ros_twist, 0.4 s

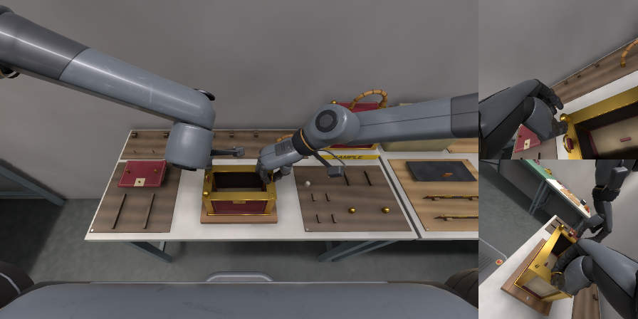R 393 -88 926, 0 1 -100, 0 100 1, 0, tips 16 37 123, 24 54 125, 6 52 123, -14 42 57. L 438 90 944, 0 -1 -100, -98 -22 1, 24, tips 17 -27 123, 25 -68 124, 6 -67 124, -13 -41 62. Base. Head 0 55. Camera 122 0 1405, 57 0 -82, 0 -100 0

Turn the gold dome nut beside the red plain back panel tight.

right_twist: {linear: {x: 0.000, y: 0.000, z: 0.000}, angular: {x: 0.00, y: 0.00, z: 0.00}}
right_gripper: {position: 0.000}
right_thumb: {thumb_x: 0.000, thumb_y: 0.000, thumb_z: 0.000}
right_index: {index_x: 0.000, index_y: 0.000, index_z: 0.000}
right_middle: {middle_x: 0.000, middle_y: 0.000, middle_z: 0.000}
right_ring: {ring_x: 0.000, ring_y: 0.000, ring_z: 0.000}
left_twist: {linear: {x: 0.001, y: -0.004, z: -0.019}, angular: {x: -0.01, y: 0.01, z: 1.87}}
left_gripper: {position: 0.025}
left_thumb: {thumb_x: 0.000, thumb_y: 0.000, thumb_z: 0.000}
left_index: {index_x: 0.000, index_y: 0.000, index_z: 0.000}
left_middle: {middle_x: 0.000, middle_y: 0.000, middle_z: 0.000}
left_ring: {ring_x: 0.000, ring_y: 0.001, ring_z: 0.003}
cmd_vel: {linear: {x: 0.000, y: 0.000}, angular: {z: 0.000}}
head: {pan: 0.00, tilt: 0.00}
